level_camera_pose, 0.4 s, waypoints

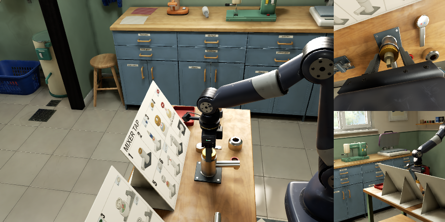R 109 743 780, 2 100 -1, 17 0 99, 57. Camera 1649, -3 58 82, 100 6 0
R527686445502600499517500599057

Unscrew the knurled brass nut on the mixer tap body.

R527686445502600499515501599039
